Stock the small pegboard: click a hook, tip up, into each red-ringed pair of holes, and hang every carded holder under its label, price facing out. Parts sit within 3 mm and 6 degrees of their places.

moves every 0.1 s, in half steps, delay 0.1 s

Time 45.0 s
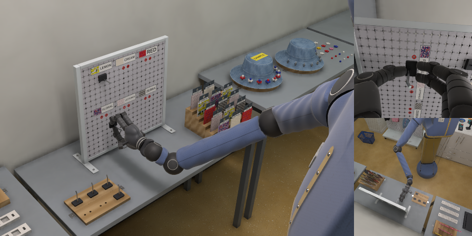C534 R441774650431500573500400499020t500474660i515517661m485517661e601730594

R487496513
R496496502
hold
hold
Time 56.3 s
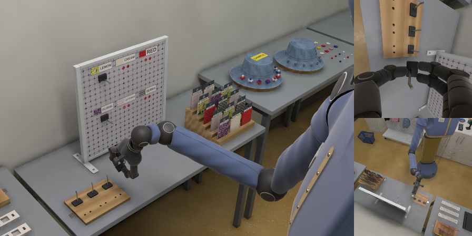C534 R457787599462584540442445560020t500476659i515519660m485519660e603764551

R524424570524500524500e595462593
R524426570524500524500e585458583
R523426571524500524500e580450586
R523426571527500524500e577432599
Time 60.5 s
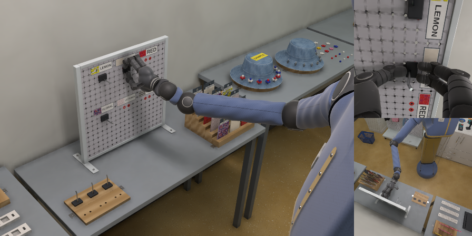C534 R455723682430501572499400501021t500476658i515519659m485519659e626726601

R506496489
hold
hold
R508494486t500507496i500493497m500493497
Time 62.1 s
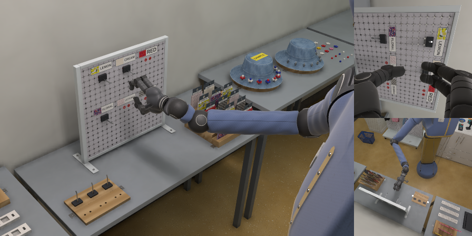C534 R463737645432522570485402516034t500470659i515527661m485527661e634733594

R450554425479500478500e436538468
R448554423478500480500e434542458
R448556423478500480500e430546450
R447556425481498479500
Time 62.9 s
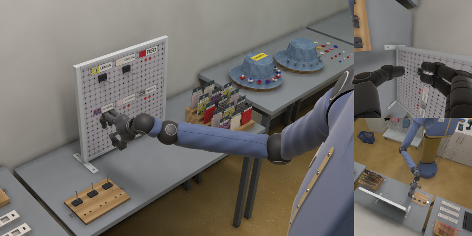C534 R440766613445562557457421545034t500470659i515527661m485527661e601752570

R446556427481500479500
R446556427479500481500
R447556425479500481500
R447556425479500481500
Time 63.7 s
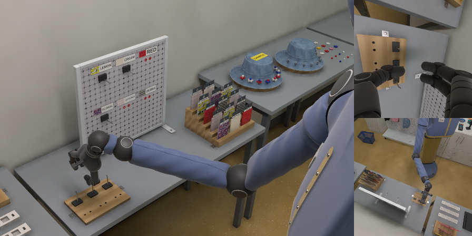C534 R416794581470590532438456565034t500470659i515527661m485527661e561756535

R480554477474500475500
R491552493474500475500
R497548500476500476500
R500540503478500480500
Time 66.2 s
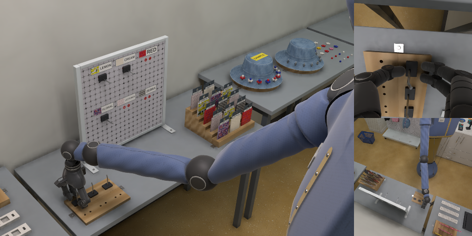C534 R413823577500600500431500573027t500475658i515524660m485524660e534739529

Ri500495500m500495500
Rt500497500i500495500m500495500
Ri500495500m500495500
Ri500495500m500495500
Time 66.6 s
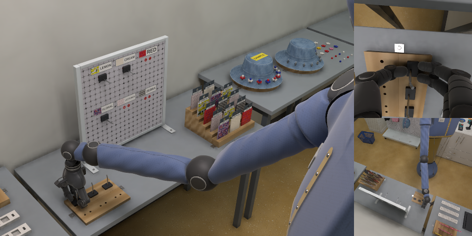C534 R413823577500600500431500573021t500476659i515519660m485519660e534739528

Ri500501500m500495500
Rt500503500i500501500m500501500
Rt500505498i500499499m500500499
hold
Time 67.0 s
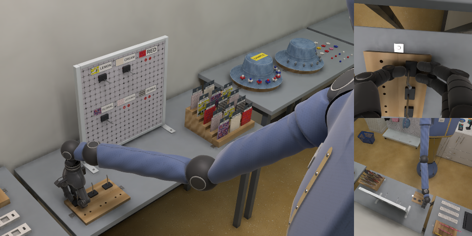C534 R413823577500600500431500573021t500475659i515518660m485518660e534739529

Rt500504499i500497499m500497499
hold
hold
R501488498
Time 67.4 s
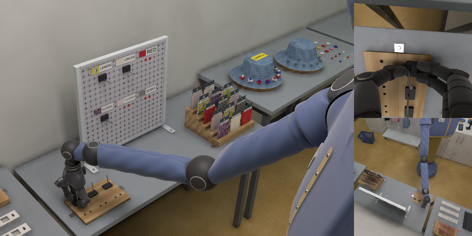C534 R413823577500600500431500573020t500475659i515518660m485518660e534739529

R501478498
R501466496503500502500
R501458496506500505500
R504452495514500511500
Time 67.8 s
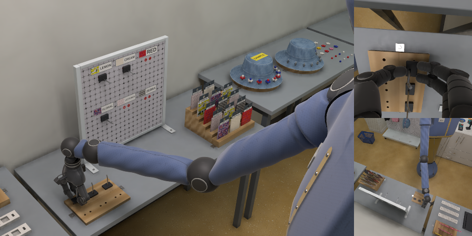C534 R413817577498600502431497573020t500475659i515518660m485518660e536742528

R505446497522500520500
R507442495526498525500
R507440498527498527500
R517446511527498527500
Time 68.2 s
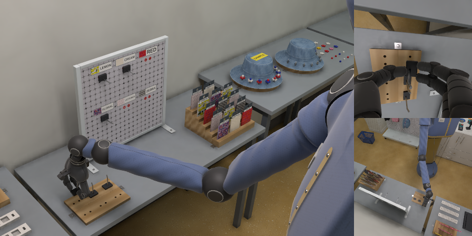C534 R413804577480596521434472569020t500475659i515518660m485518660e552753530

R529454531526500525500
R546462554526500525500e600522577
R558468574526500525500
R567472583526500525500
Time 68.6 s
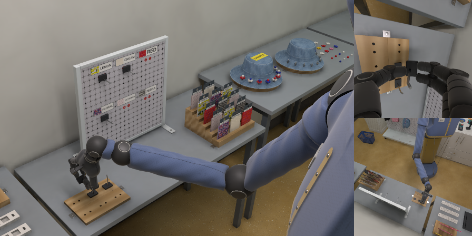C534 R420796586465586537440449562020t500475659i515518660m485518660e568757540

R567472583526500525500
R567474583524500524500
R565474585524498524500
R565476585526498525500
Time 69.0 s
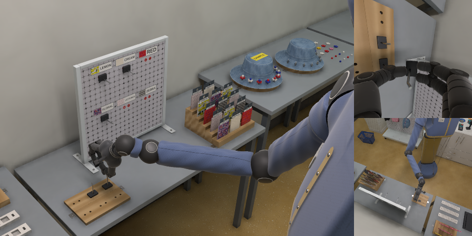C534 R436790608449568553453426549020t500475659i515518660m485518660e599755565

R565476585527500524500
R567476586527502524500e583460566
R565474585526500525500e577464554
R564474584526500525500e570470540
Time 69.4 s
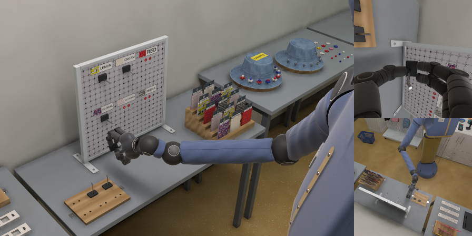C534 R448785625440549563466413535020t500475659i515518660m485518660e615749577

R564476587527502524500e562474531
R564474587527502524500e554478525
R564474587526500525500e548482517
R559476590524500524500e536484513
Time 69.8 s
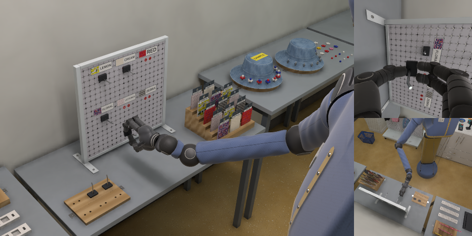C534 R463778647432521570486402515020t500475659i515518660m485518660e632741586

R546476590524502521500e515490510
R520482587519502518500e486496504
R494486582514502514500e463500501
R475490564
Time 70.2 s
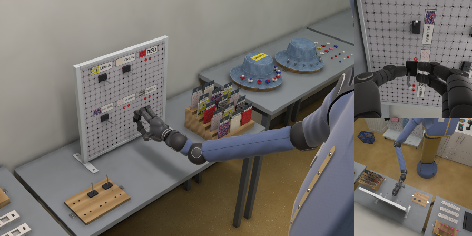C534 R468774667431501572499400501020t500475659i515518660m485518660e631739588

R466494547503500502500
R474494530
R485496516
hold
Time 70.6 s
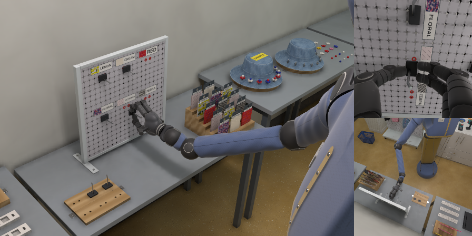C534 R462774675431499572501400500020t500475659i515518660m485518660e624740588

R500496497
hold
R500496497t500504498i500498500
hold
hold
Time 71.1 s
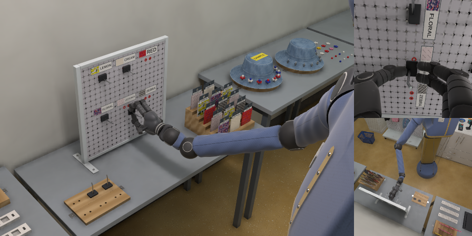C534 R462774675431500572500400500020t500475659i515518660m485518660e623740588

hold
R495496506500502497500t500506497i500496499m500495498
R487496513t500509495i500494497m500493496
R484494518498502499500t500510495i500493497m500492496
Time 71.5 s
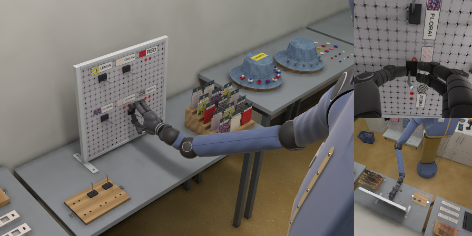C534 R461774676431501573499400500020t500475659i515518661m485518661e621740588

R482494519497502498500t500511495i500492497m500491496
R484494518
R486496514
R485494516i500492496
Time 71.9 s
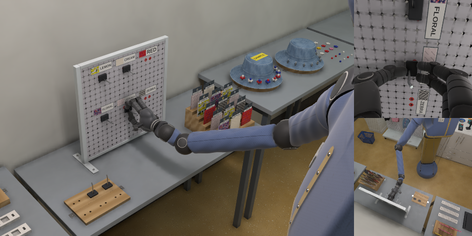C534 R457774681432503573498400502020t500475659i515518661m485518661e617739588

R482496516
R478496521
R476496524
hold
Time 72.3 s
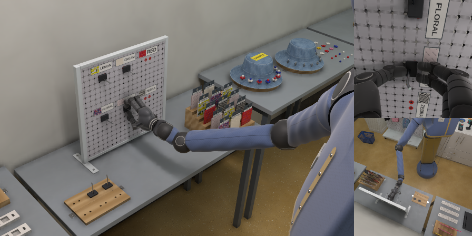C534 R456774682432503573498400502021t500475658i515518659m485518659e614739588

hold
R485496519
R490496513
R496496505e493496505
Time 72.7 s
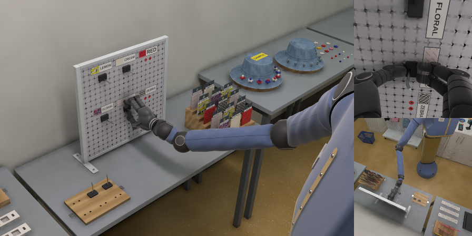C534 R455774682432503573498400502021t500474657i515518658m485518658e614739588

R502496497e501496506
R503494492
R505494491
R505494491
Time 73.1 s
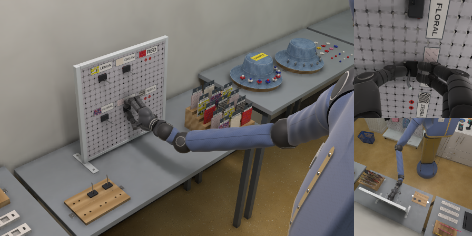C534 R456774682432503573498400502020t500476659i515518660m485518660e616739589

hold
hold
R509496489t500508496i500493497m500493497
R514496483t500503499i500498499m500498499
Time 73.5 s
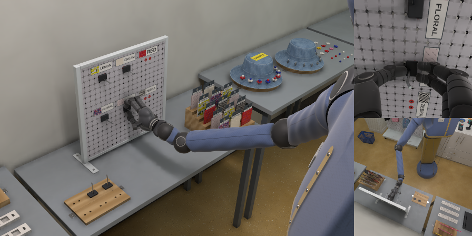C534 R456774681432503573498400502020t500475660i515518661m485517661e617739589

R525496471t500499500i500501500m500501500
R537496460t500493500i500508500m500508500
R549494447t500490501i500511501m500512501
R558498433t500494500i500510500m500510500e561502497
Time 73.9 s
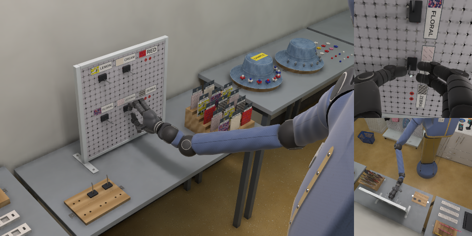C534 R464774673432503573498400502027t500472659i515522660m485522660e626739588

R550500427498500499500t500498500e555498498
R533502426495500493500t500501499
R501510419486500486500
R471516414478500480500
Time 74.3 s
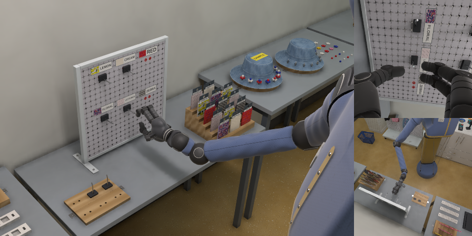C534 R471775659432509573493400506035t500470659i515528660m485528661e636739588

R453518414476500476500e472510493
R447520415474500475500e461512492
R445518418473500476500e453516486
R447518419471498475500
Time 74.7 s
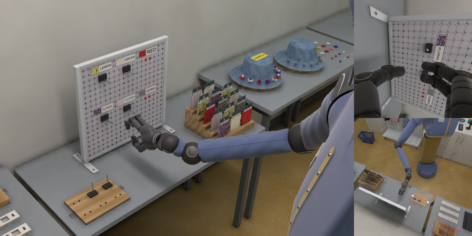C534 R460782639437537568474407527034t500471659i515528660m485528661e628743585

R446518419473498473500
R446516419473498473500
R445518418471500475500
R446518419471500475500
